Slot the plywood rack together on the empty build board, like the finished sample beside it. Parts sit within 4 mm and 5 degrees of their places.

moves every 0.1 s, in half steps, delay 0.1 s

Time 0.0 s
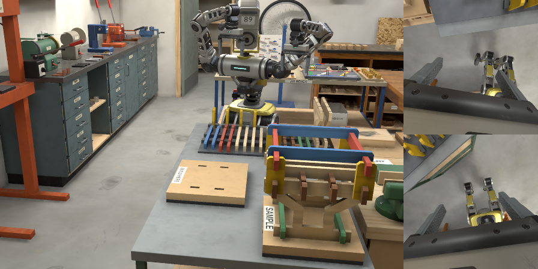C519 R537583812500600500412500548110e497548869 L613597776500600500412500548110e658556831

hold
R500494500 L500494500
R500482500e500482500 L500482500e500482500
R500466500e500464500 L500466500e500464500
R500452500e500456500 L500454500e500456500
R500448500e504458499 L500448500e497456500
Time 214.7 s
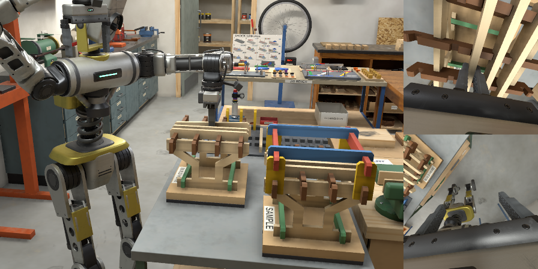C519 R421545552500600500434500425110e360522535 L509613598500600499486499401011e519569669

hold
hold
L502500499500500500500
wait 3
L500500500
hold
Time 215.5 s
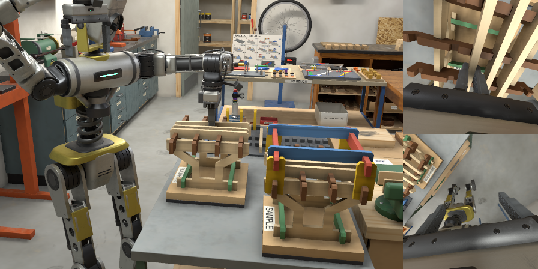C519 R422544552500600500434500425110e360522535 L509612598500600499486499401011e519569669

hold
hold
L500500500500500500514
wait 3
L504498499
L519486497501500502500
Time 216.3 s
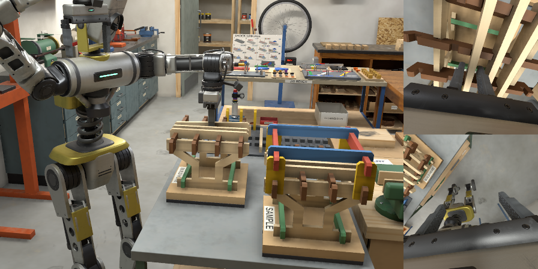C519 R422544552500600500434500425110e360522535 L509612598500600499486499401025e519569669

L537476497
L559474494
L570476492
L566480491
L552486492
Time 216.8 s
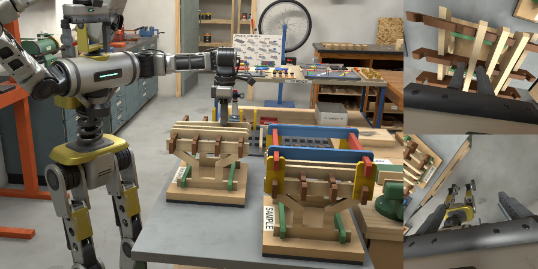C519 R422544552500600500434500425110e360522535 L522606597499600500486500401025e519566667

L529492496
hold
hold
L499500498500500500475
hold
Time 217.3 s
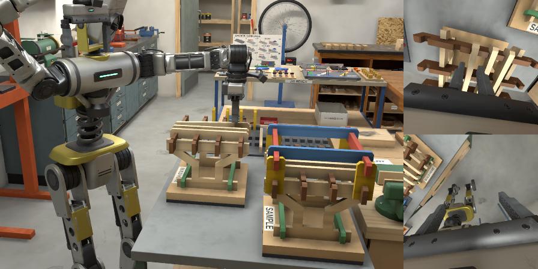C519 R422544552500600500434500425110e360522535 L527605596499600500486500401025e519566666

hold
hold
L500502500
L500508500
L500512500
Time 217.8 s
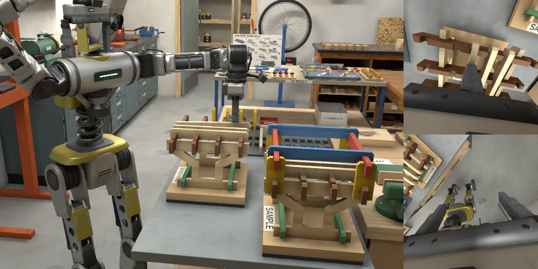C519 R422545552500600500434500425110e360522535 L527606596499600500486500401000e519566666

L500514500
L501516502
L501520502
hold
L500500500
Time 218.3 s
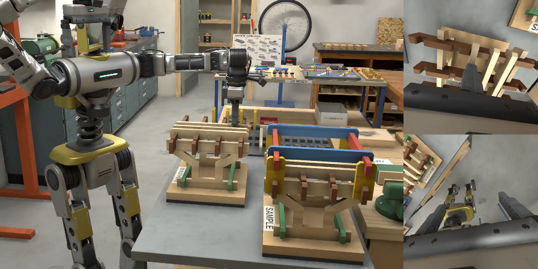C519 R422545552500600500434500425110e360522535 L527608596499600500486500401000e519567666

L501488502
L500468500
L498456501
L500470500
L500490500
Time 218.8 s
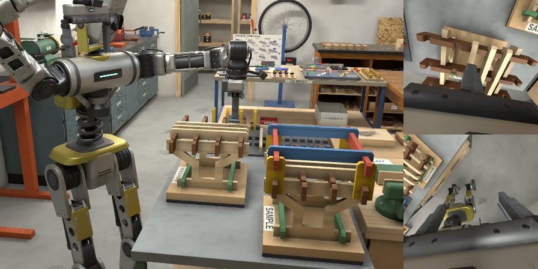C519 R422544552500600500434500425110e360522535 L527601596499600500486500401000e519565665

hold
hold
L508504522500488500533
L518506545500478500500e502500546
L525510563500470500500e501502560
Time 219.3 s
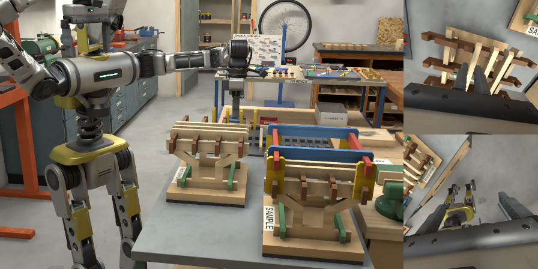C519 R422545552500600500434500425110e360522535 L529602600499600500494500400033e519565670

L527510571499466498500e498506571
L529510576500464500500
L529510576500464500500
L529512576502462499500
L529512576502462499500
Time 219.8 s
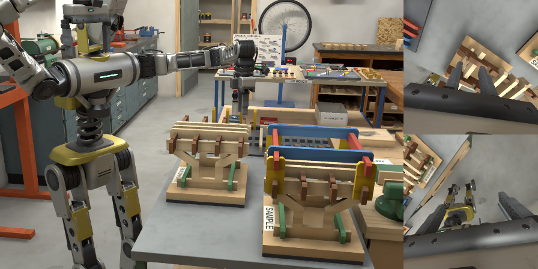C519 R422544552500600500434500425110e360523536 L536604619500600499524499403033e518567685

L529512576501464502500
L529516576501464502500
L529532576500464500500
L529546576500464500500
L530554577500464500500
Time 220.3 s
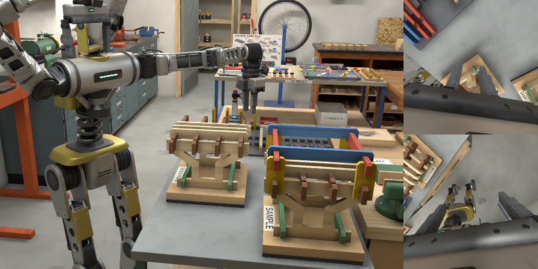C519 R422545552500600500434500425110e360523536 L544610639500600499556500417033e514570701

L529556576500464500500
L529556576502464499500
L529556576502464499500
L529556576500464500500
L529556576500462500500
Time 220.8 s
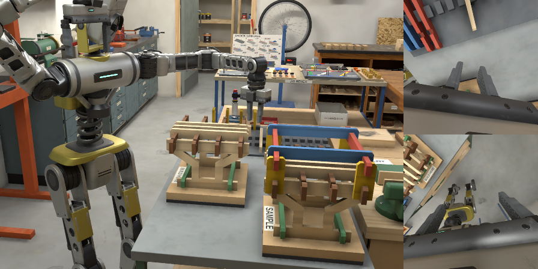C519 R422545552500600500434500425110e360523536 L553627662500600500583500444033e505574716

L529554576500462500500
L529554576500464500500
L529554576502464499500
L529554573502466499500
L523544560500472500500
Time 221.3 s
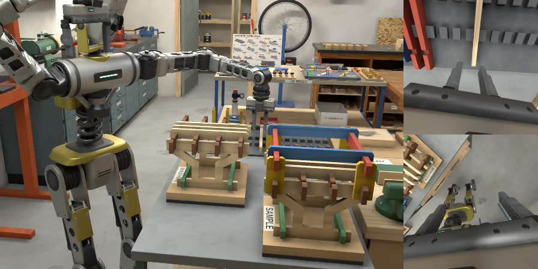C519 R422545552500600500434500425110e360523536 L561641681500600500596500473033e502575721

L517532544500478500500
L508518525502488499500
L504506507
hold
hold
hold
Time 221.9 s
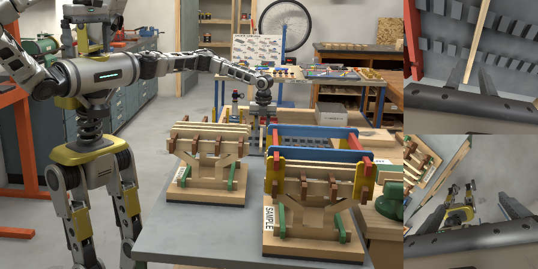C519 R422545552500600500434500425110e360523536 L564647689500600501599500486033e502576721

hold
L501508520499500498492
L504518541497500500500
L505524551
L506526550
L504532539
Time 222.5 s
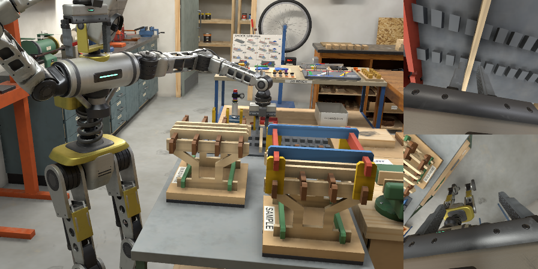C519 R422544552500600500434500425110e360523536 L565651698500600499599500486025e500576723

L502536524
L501536510
L500532503
L500518500
L500506500
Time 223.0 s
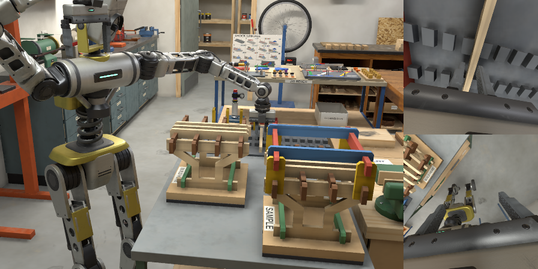C519 R422545552500600500434500425110e360523536 L566659702500600500599500486025e501577721

hold
L500500500500500500475
hold
hold
hold
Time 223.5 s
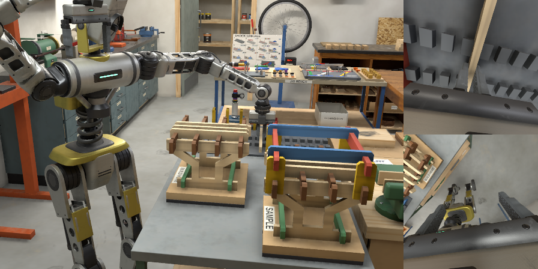C519 R422545552500600500434500425110e360523536 L566660702500600500599500486011e501577721

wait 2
L497468497
L495436491500504500500
L481424469500516500500
L466426442500528500500
L460428429501534502500
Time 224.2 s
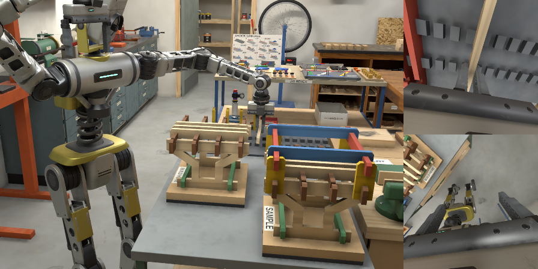C519 R422545552500600500434500425110e360523536 L561645695501600500597499475011e498574726

L460430426500534503500
L459432425498534501500
L457432426500534500500
L457432426500534500500
L457432426498536501500
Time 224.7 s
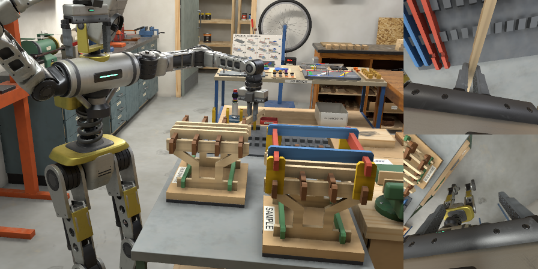C519 R422545552500600500434500425110e360523536 L551628677500600500585500448011e497573726

L457434426500536503500
Re500498500 L459434425501534502500e528490471
L459432425500534500500e532484467
L455430420498538501500e534486457
L453450421500538500500
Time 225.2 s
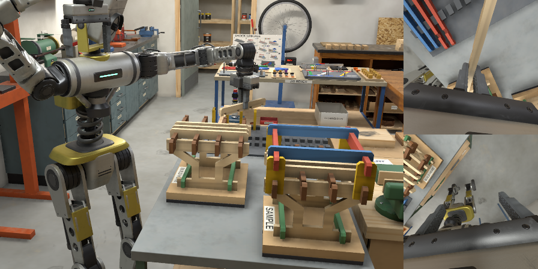C519 R422544552500600500434500425110e360522536 L539609657500600500563500423011e503571719

L456470422500536500500
L456484422498536501500
L455494420498538501500
L455498420500538500500
L455498420500536500500
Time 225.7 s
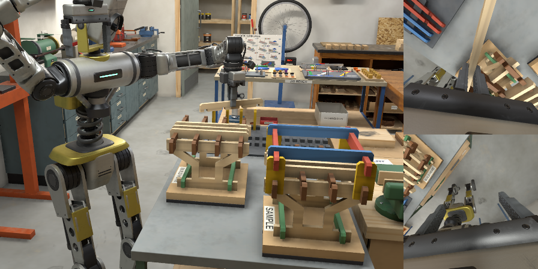C519 R422544552500600500434500425110e360523536 L525603634500600500529500404011e514569701

L455500420500536500500
L455500420498538501500
L455498420498538501500e517488425
L456500424500536500500
L467510444500526500500
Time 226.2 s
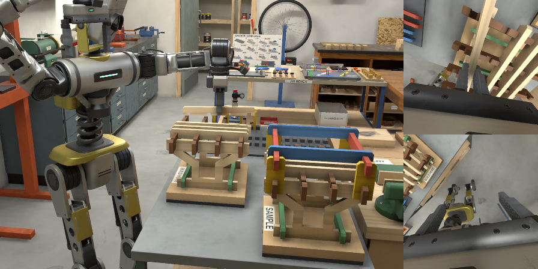C519 R422544552500600500434500425110e360523536 L514603614499600500497500400011e518568685

L480520465500516500500
L491516484498508501500
hold
hold
hold
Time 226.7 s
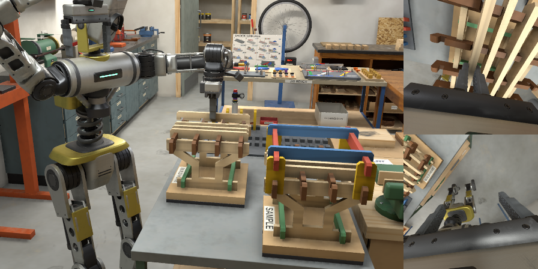C519 R422545552500600500434500425110e360523536 L509606607499600500486500401011e519568677

L501504502
L501508502499500498500
L500510503
L500510500
L500510500
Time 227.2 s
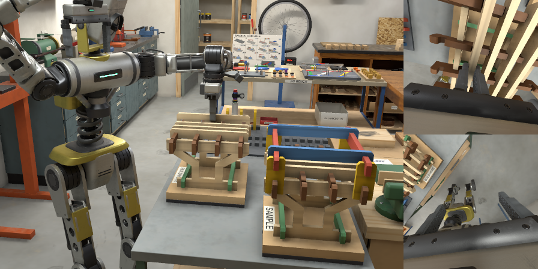C519 R422545552500600500434500425110e360523536 L510608608500600500486500401011e519569677

L500510500
L500510500
L500512500
L498512501
L498512501
